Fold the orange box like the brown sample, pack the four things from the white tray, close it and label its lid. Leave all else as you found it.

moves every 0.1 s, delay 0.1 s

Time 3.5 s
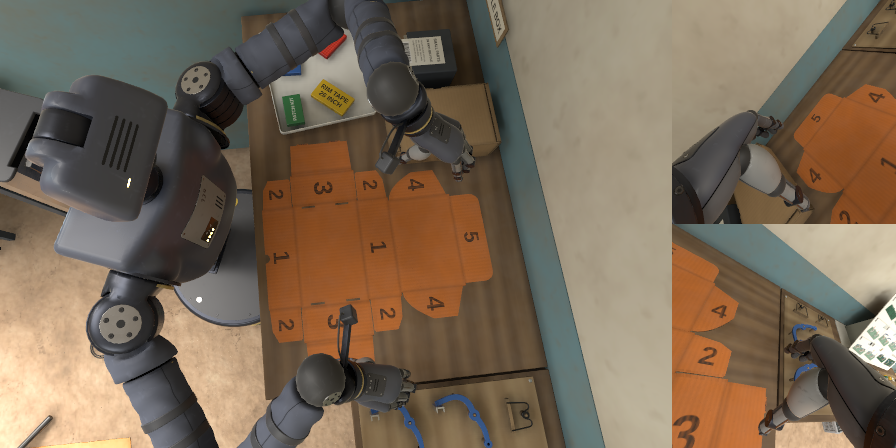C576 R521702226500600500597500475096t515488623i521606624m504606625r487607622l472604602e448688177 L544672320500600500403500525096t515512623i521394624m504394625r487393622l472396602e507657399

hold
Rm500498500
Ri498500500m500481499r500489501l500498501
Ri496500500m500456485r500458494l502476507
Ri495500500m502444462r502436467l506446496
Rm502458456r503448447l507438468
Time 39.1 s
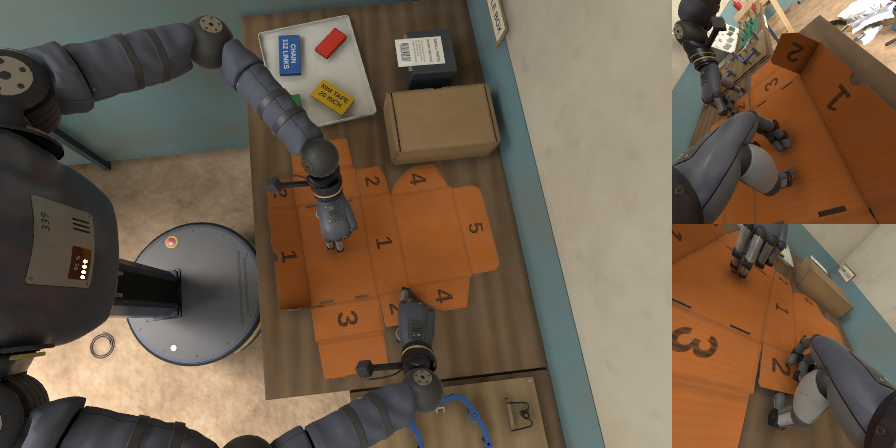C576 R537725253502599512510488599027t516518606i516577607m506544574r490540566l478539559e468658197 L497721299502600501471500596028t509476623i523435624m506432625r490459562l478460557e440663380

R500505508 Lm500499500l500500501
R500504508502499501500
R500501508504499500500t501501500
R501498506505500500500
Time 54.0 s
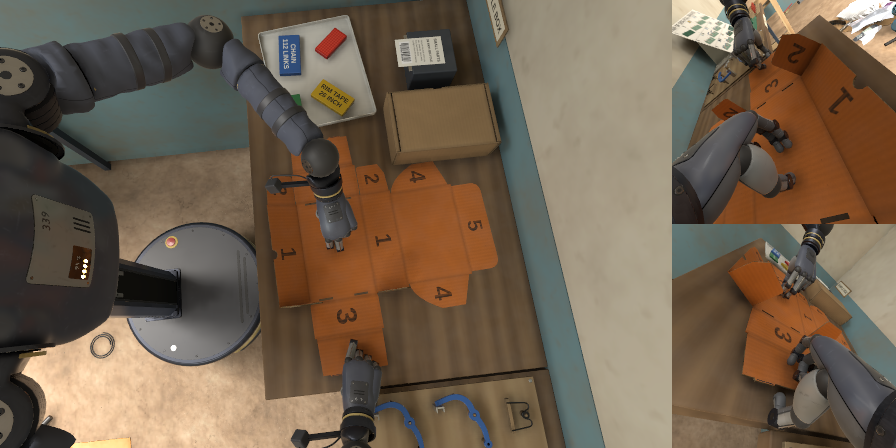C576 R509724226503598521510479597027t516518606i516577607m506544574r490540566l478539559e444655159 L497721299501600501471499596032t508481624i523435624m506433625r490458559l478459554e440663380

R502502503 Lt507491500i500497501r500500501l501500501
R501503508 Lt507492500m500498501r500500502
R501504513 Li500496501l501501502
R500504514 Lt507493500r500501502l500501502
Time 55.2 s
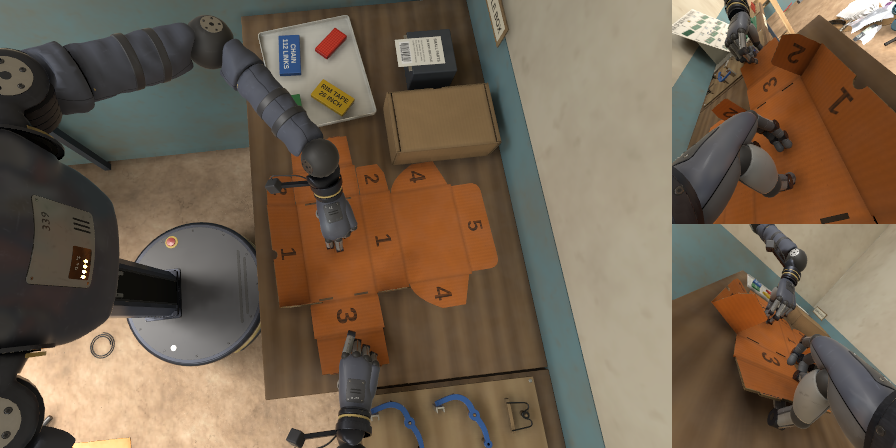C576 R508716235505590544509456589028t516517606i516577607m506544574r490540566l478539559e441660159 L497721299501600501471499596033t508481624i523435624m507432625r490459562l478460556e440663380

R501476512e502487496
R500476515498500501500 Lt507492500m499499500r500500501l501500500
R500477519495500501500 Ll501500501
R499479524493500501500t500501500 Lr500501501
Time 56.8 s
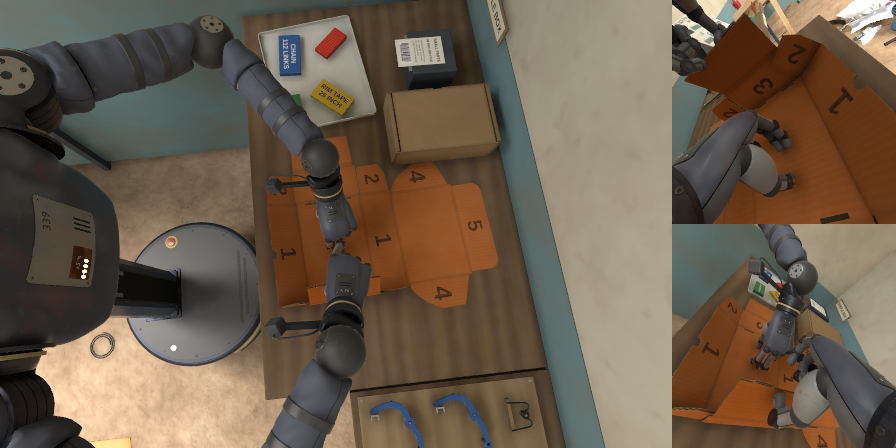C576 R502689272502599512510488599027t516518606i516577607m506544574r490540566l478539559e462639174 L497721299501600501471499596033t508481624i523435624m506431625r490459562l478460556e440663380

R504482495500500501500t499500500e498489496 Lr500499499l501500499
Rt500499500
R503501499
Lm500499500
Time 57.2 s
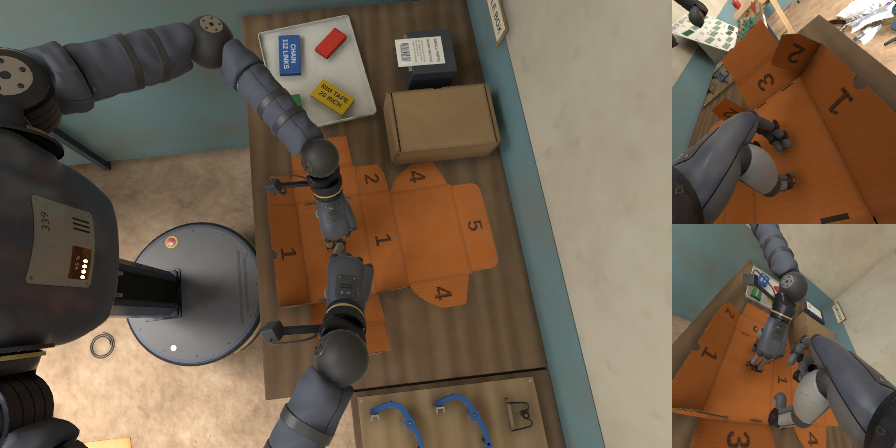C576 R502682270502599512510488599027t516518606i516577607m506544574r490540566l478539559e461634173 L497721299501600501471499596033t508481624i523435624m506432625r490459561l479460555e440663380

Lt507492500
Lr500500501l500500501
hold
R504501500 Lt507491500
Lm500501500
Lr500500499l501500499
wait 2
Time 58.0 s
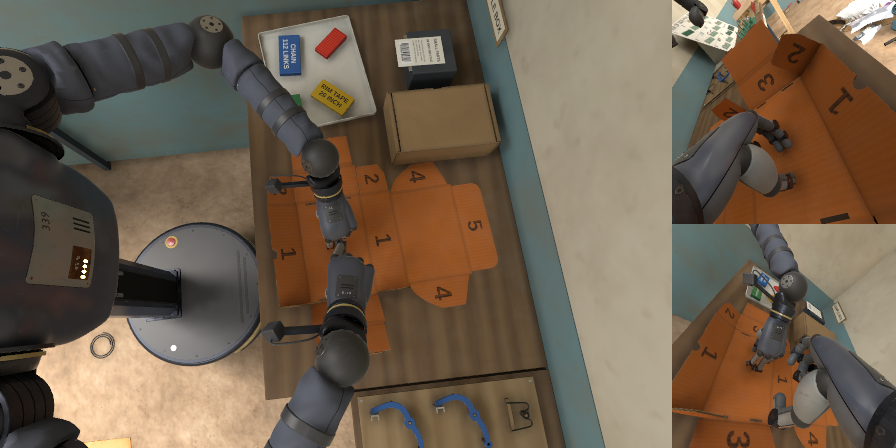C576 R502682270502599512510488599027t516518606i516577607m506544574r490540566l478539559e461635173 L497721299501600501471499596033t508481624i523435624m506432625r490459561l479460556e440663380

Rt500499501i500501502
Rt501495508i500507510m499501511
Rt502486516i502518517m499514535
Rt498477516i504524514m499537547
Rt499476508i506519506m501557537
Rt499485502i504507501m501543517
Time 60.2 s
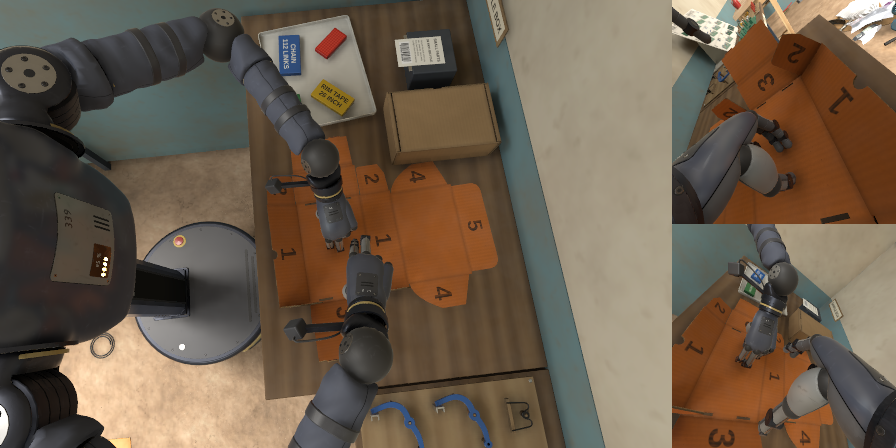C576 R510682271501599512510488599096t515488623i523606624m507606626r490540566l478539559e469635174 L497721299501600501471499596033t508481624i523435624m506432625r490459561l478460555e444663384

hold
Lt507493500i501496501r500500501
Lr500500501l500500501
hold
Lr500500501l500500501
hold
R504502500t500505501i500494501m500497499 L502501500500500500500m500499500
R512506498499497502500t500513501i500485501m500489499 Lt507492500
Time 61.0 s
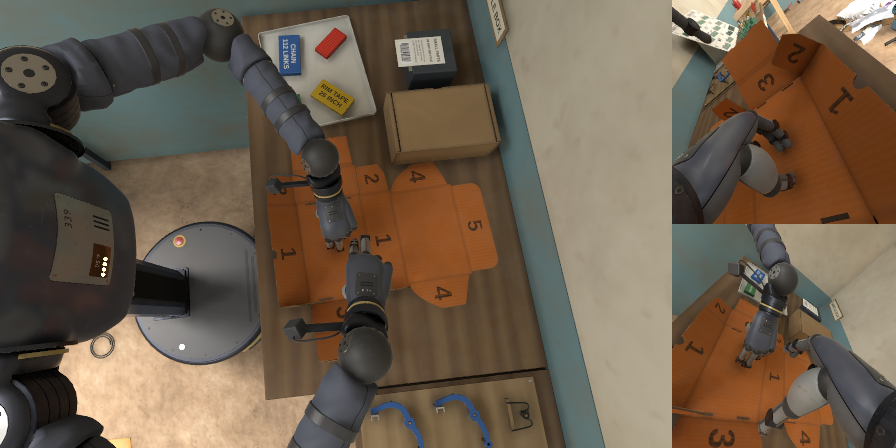C576 R510682271502599512510488599096t515488623i523606624m507606626r490540566l478539559e469635174 L497721299502600501471499596033t508481624i523435624m506432625r490459563l479461557e444663384

R521510497497494504500t500514501i500486501m500489500 Lt503496500
R529513496495491506500t500511501i500489500m500487500 Lt501501500i500498500m500499500r500500502l500500502
R535516495495489507500i500489500m500488501
R538519494495488507500i500489500m500488500 Li500497501
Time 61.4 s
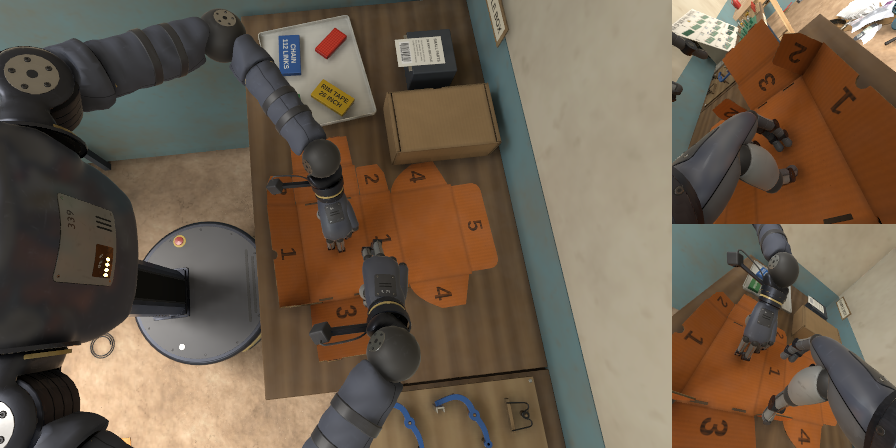C576 R517686269495600508503492600075t515502626i523590626m507594625r490540566l478539559e473637180 L498721299502600501471499596027t515474624i524432625m506431625r490459564l478461558e444663384

R537520494495489507500t500501498i500489500m500488500 Lt500502500i500497501r500501501
R529522495496491505500t500506499i500488500m500488500 L500502500
R520524496497494503500t500509500i500488500m500488500 Li500496501
R512525497497497502500t500510500i500487500m500488500
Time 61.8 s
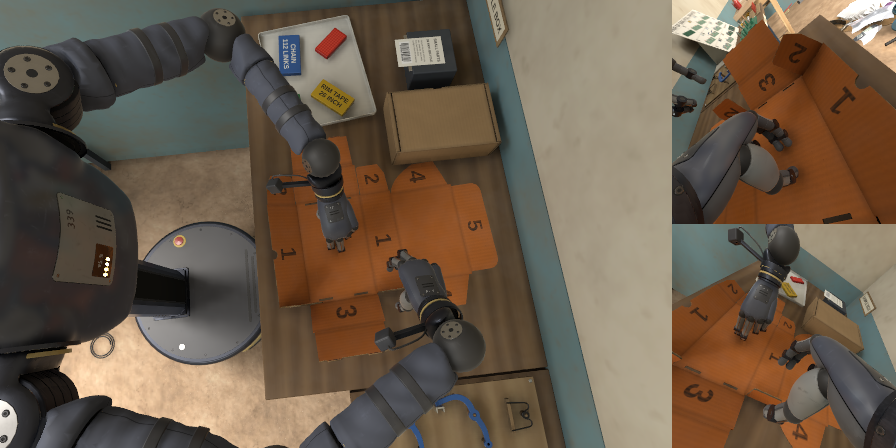C576 R531694267484599500487498599056t515506625i523576626m507578625r490540566l478539559e480642200 L498721299502600501471500596030t515476624i524432625m506430625r490460566l478461559e444663384

R506524498t500511500i500494500m500488500e502508517 Li500496501
R503522499t500511500i500494500m500494500e501506509
R501522499500500499500t500511500m500495500 Li501495501
R500522499t500512500
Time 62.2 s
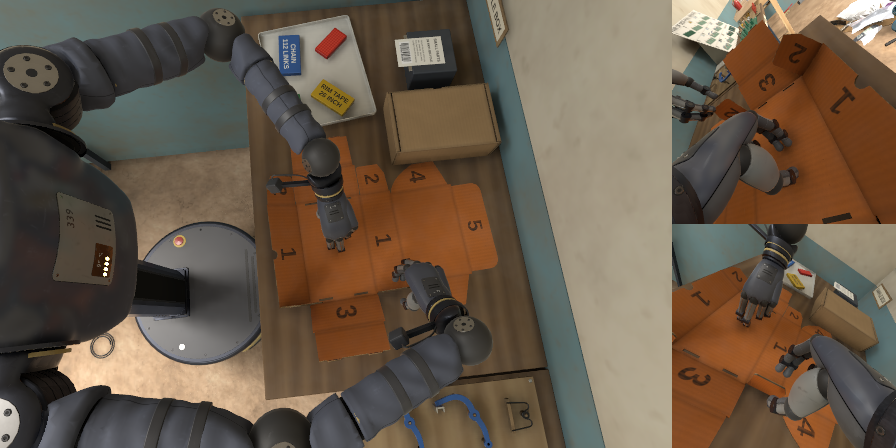C576 R534704266482598497484500599031t515519625i523565626m507564626r490540566l478539559e482645209 L497721299502600501471500596030t515476624i523432625m506430625r490460566l478461559e444663384

R500520500t500504499i500497499m500496499 Li501494501
R501513500t501511497i500494498m499494498r500500498l501500498
R501505500t500502499i500499499m500499499r500500499l501500500
Rt500509498i500497499m500498499r500500499l500500499
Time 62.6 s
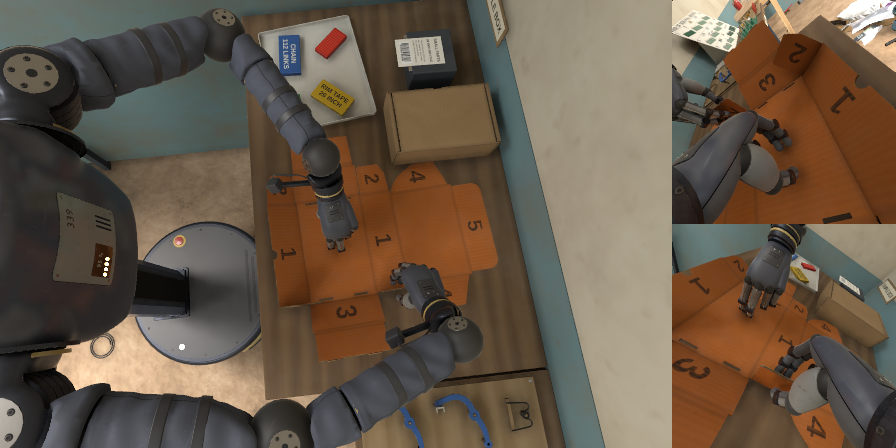C576 R534712266483598497484500599016t516529624i523560625m506560625r490540566l478539559e481649211 L498721299502600501471500596031t515476624i524432625m506430625r490460566l478461559e444663384

Rt501513497i499495499m500496498r500500497l500500498 Li500494501
Rt501515495i499493498m499494497 Li500493501
Rt499495502i501505501m500504501r500500502l500500502
Rt499490504i501507502m500507503r500500502l500500502
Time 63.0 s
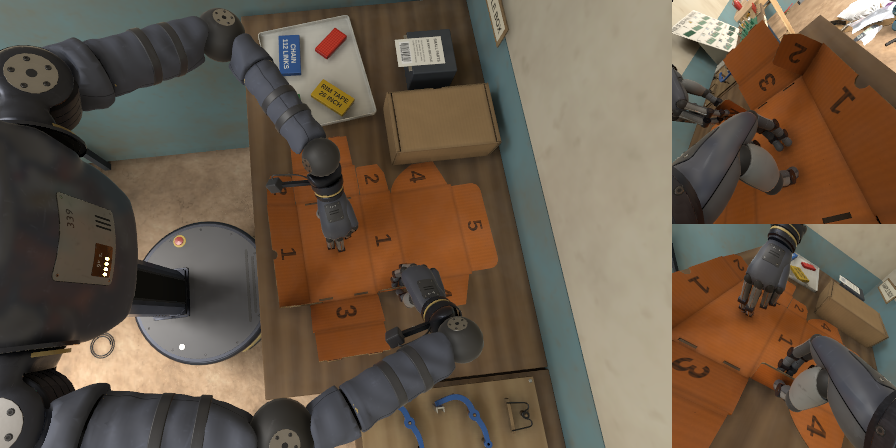C576 R535712266483599497484500599000t516541621i523556624m506556623r490540563l479539557e481649211 L497721299502600501471500596031t515476624i524431625m506430625r490460566l478461559e444663384

Rt499488504i501508502m501507503r500500502
Rt500495501i500503501m500502501r500500501l501500501
Rt500499500i499500500 Li500497501
Rt500502500i500499500
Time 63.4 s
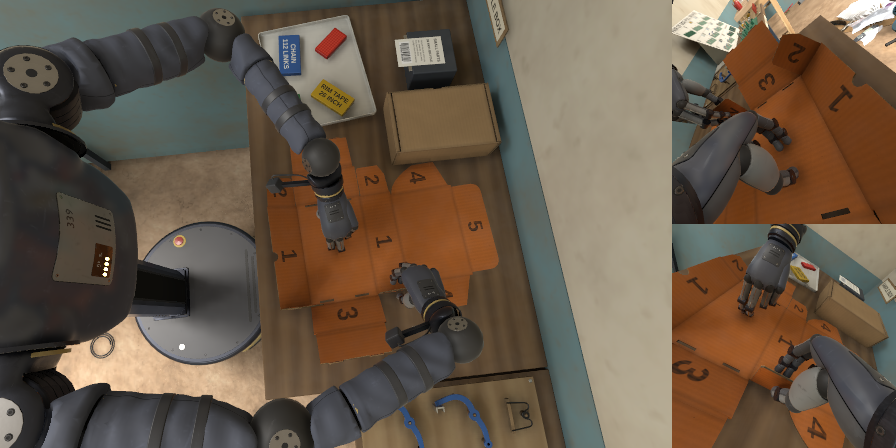C576 R535711266483599497484500599018t515530625i524563626m506563626r490540565l478539559e481649211 L498721299502600501471500596032t515476624i524428625m506430625r490460566l478461559e444663384

Rt500501500 Li501498501
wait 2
Li500498500
hold
R498500500 Li500499500
R497499500
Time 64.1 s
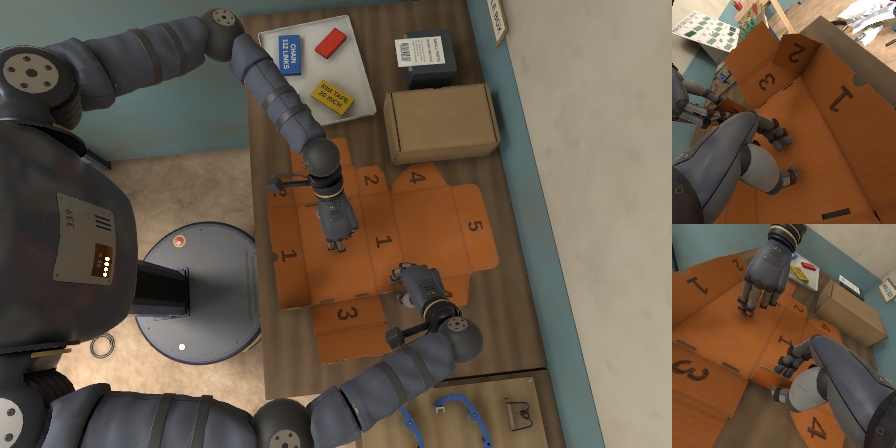C576 R535712266483599497484500599016t515531625i524562626m506562625r490540566l479539560e481649211 L498721299502600501471500596032t515477624i524429626m506430625r490460566l478461559e444663384

hold
hold
Rt500503500i500498500m500498500 Li500500501
Rt500506500i500494500m500495500 Li500500501
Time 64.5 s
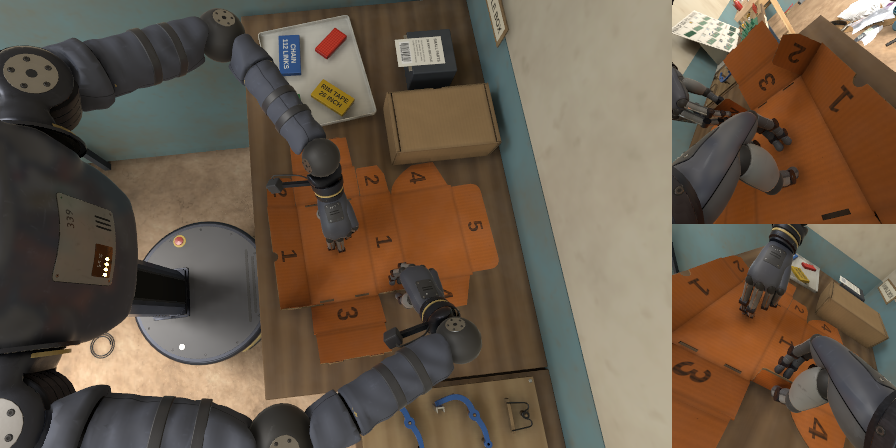C576 R534711266483599497484500599016t515531625i524562626m506562625r490540566l479539560e481649209 L498721299502600501471500596032t515477624i524429626m506430625r490460566l478461559e444663384

Li500501500
Rt500506500i500494500m500495500
Rt500506500i500494500m500495500
Rt500506500i500494500m500495500
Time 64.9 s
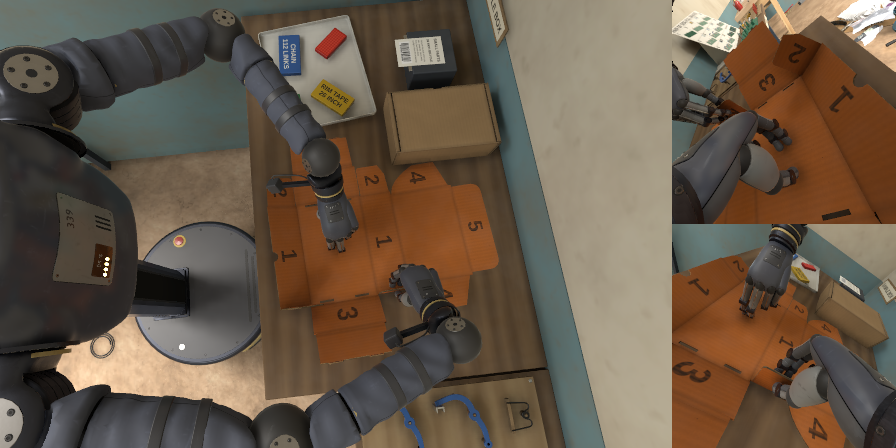C576 R534711266483599497484500599005t515537625i524557626m506557625r490540566l479539560e481649209 L498721299502600500471500596032t515477624i524429626m506430625r490460566l478461559e444663384

Rt500502500m500495500
Rt501510497i498495498m500497498r500500499l500500499
Rt502521491i497491495m500493495r500500497l500500498
Rt504531485i496487493m499489493l500500497 Li500501499
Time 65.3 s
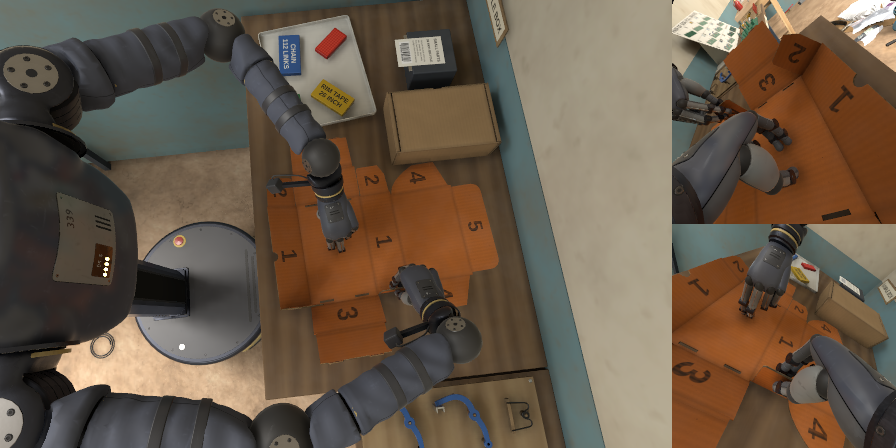C576 R534711266483599497484500599000t515538626i524553626m506553626r490540566l479539560e481649209 L498721299502600500471500596032t515477624i524429626m506430625r490460566l478461559e444663384

Ri497486493m499488493r500500497
Ri496484493m499487493r500500497l501501497
R500499500500500499500t503527487r500500497
R496497499501500493500r500500497l501501498 Li500501500
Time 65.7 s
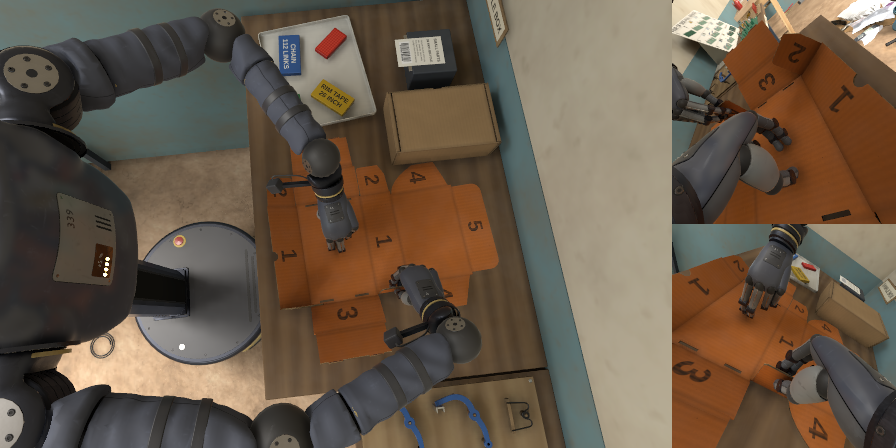C576 R534711266483599497484500599000t516542624i524554626m507554625r490540562l479539556e481649209 L498721299502600501471500596032t515476624i524430625m506430625r490460566l478461559e444663384

R491495498502500487500r500500497l500500498
R488494497503500483500
R487494498503500482500r500501497l500500498e487493457 Lt500500501i500502501
R487494499503499482500e486492462
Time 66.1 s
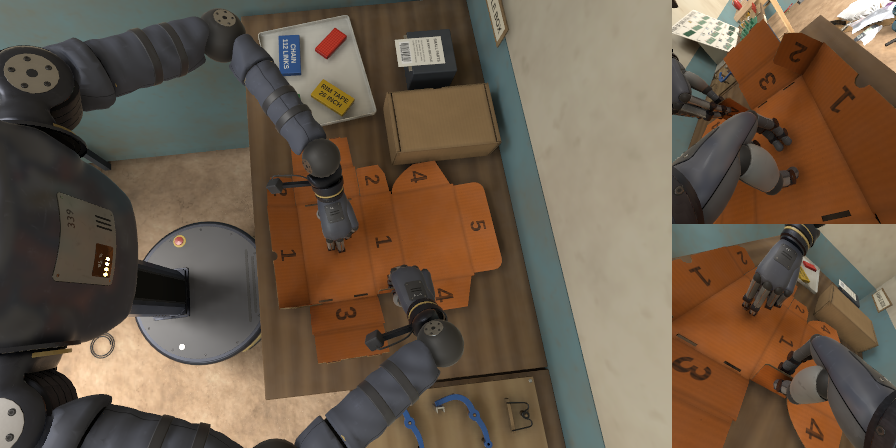C576 R532710265499600499484501599000t515541624i521553626m509553625r490540559l479540553e478648195 L498721299502600501471500596031t515477624i524430625m506430625r490460566l478461559e444663384

R487495499503499482500e485494466 Lt501499501i499501501
R486496499504500482500m496487493r499501499l500501499e485495469
R485498499504500482500
R486498499503499482500 Li499500500
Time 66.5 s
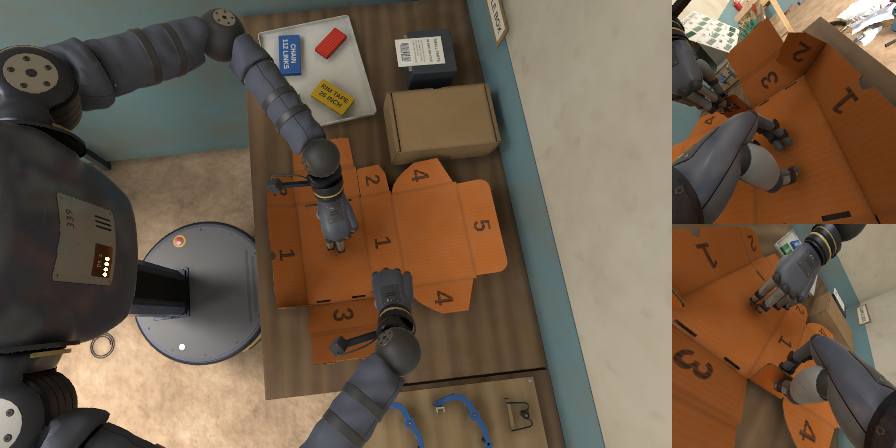C576 R527708265526596504484501599000t515541624i521553625m509553625r490541557l479540552e472645180 L497720299502600501472500596030t516476625i524431626m506430625r490460566l478461559e444663384

R486499499503499482500t504528486r500502499l500501499 Lt499500500
R486501500503500482500
R486502500503500482500 Lt498501499
R486503500503499483500
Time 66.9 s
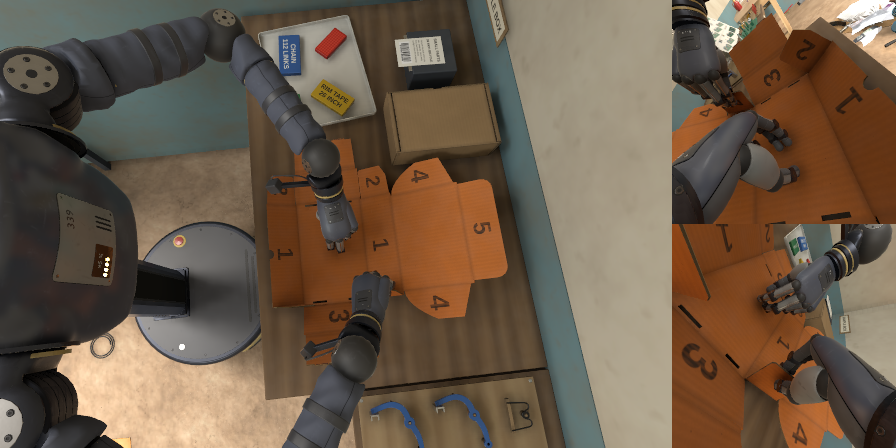C576 R523708264551586508485500599000t515541624i521553625m508553625r490543556l478542551e466645171 L497720298501600501472500596030t517475625i523431626m506430625r490460566l478461559e444663384

R486503500503499484500 Lt497500499i500498500
R486505499502499487500
R485506499501500492500m497486492 Li500495500
R486506499501500496500
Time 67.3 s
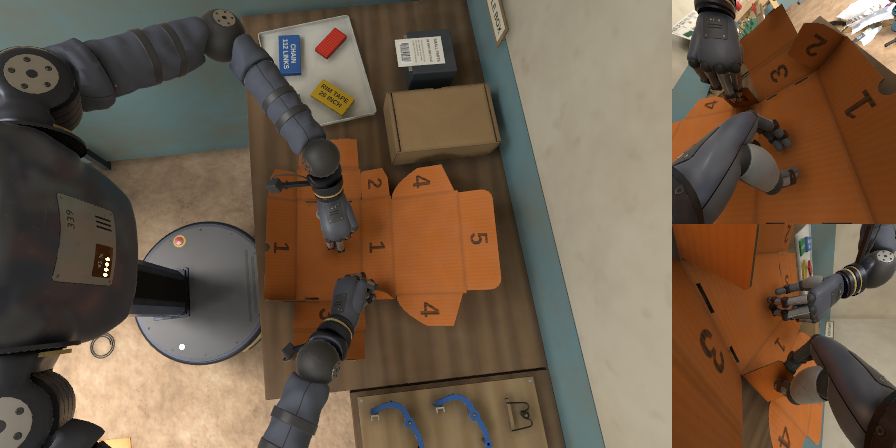C576 R518709263568572511484500599000t515541624i521554626m508553625r490543556l478542551e458652165 L497721299501600501472500596030t515477624i523433625m506431625r490460566l478461559e444663384

R487507499 Li500495500
R488511498 Li500496501
R488514498
R488518498
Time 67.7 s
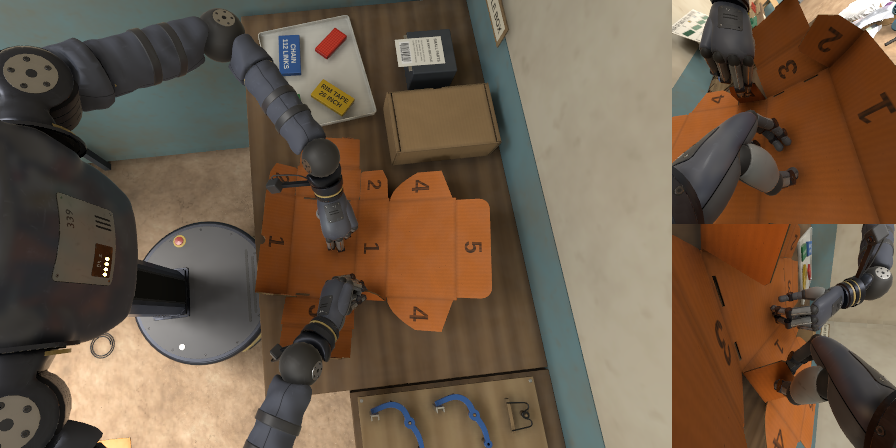C576 R513709263572569512484499599000t514541624i521554626m508553625r490543556l478542551e454656162 L497721299502600501471499596032t514477624i523430625m506431625r490460566l478461559e444663384

R488520497m497488493 Lt501499500i501498501
hold
R495517497
hold
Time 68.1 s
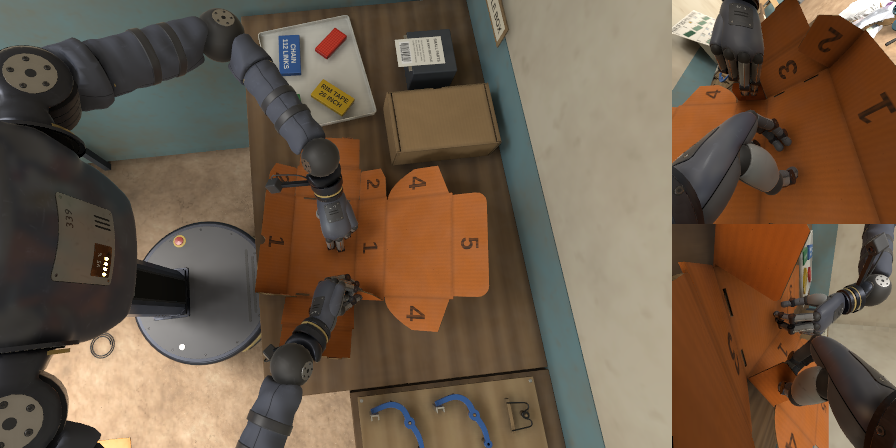C576 R510711263573568513484499599000t507541623i520554626m503553625r490543556l478542551e452658161 L497721299502600501471500596031t514476624i524430625m506431625r490460566l478461559e444663384

hold
R498516498t508520493i500487495m503491495
Rt502506499i500497499m501498499
Rt500499500i500501500m499501500 Li500497501
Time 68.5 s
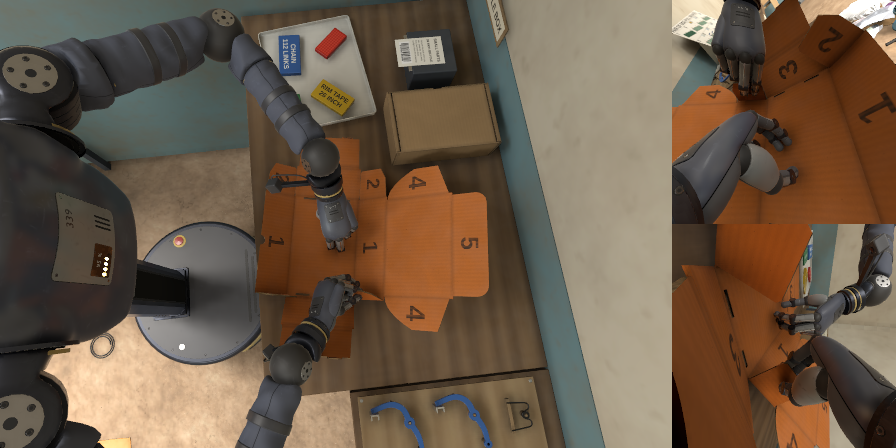C576 R509712262572568512484499599000t505540623i521554626m504553625r490543556l478542551e451659161 L497721299502600501471500596031t515476624i524430625m506431625r490460566l478461559e444663384

Rt502498500i499502500m498502500
Rt502498500i499503500m499503500
Rt502496500i499505500m499504500
Rt505487500i501512500m501513500r500499502l500499501
